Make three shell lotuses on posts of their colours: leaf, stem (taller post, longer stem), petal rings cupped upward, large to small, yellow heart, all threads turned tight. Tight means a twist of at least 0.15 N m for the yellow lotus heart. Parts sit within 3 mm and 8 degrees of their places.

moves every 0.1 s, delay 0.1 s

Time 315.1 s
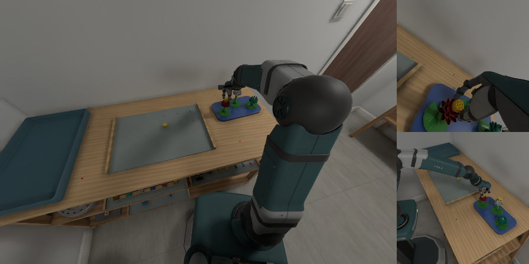C553 R540621401500600500500500600000t503537625i529558625m506545570e545536290

Rt511507499i494490497
Rt512507499i495490496
Rt512507498i495490495
Rt512509497i494489495
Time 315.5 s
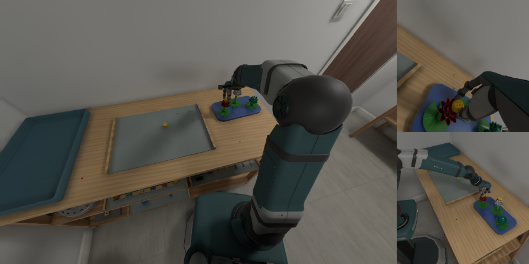C553 R540621402500600500500500600002t505535625i526559625m506545570e545536290

Rt512510496i493489495
Rt513511496i494488495
Rt512513496i496487495
Rt510515495
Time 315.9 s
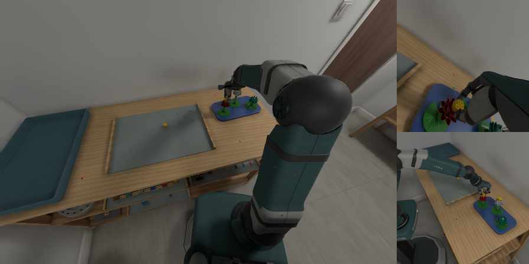C553 R540621401500600500499500600008t512530625i518562625m506545570e544536290

Ri499486495
Rt504499500i498502500
Rt503496500i499505500
R500500500t501496500i499505500
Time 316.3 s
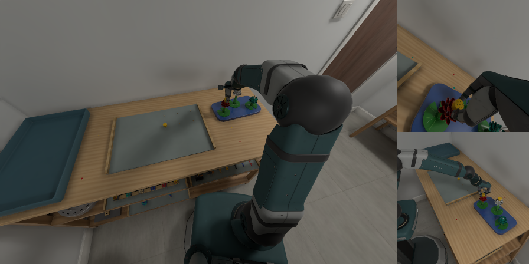C553 R540621401500600500499500600012t516528625i515565625m507545570e545536290

Rt495498500i504502500
Rt488501500i510499500
Rt485506500i514494500
Rt488508499i511493499
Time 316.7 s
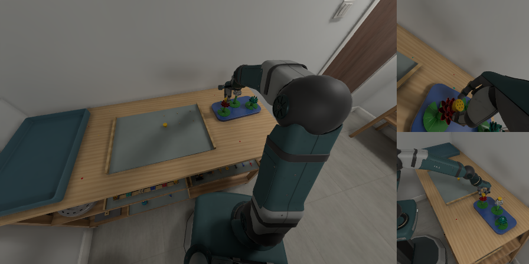C553 R540621401500600500500500600012t505528625i525565625m506545570e545536290

Rt497509499i504491499
Rt506512499i496489498
Rt511513498i493486496
Rt512508499i494489496
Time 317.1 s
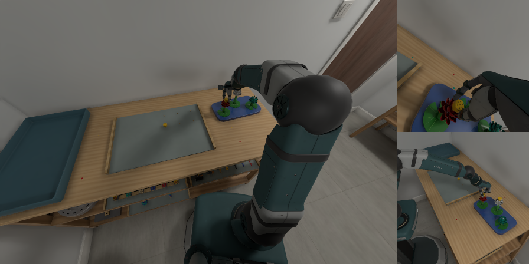C553 R540621401500600500500500600000t502536624i529558625m506545570e545536290

Ri494490496
Rt512508499
Rt511509497i493489495
Rt512510497i494489495
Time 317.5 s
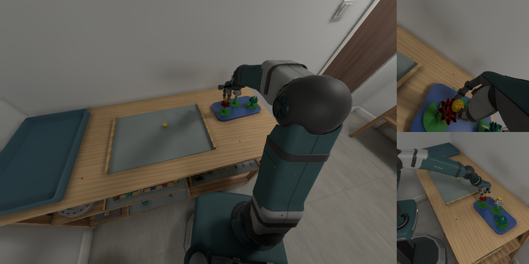C553 R540621401500600500500500600004t506534625i525560625m506545570e545536290

Rt512512496i494488495
Rt511513496i495487495
Rt510514495
Rt509515495
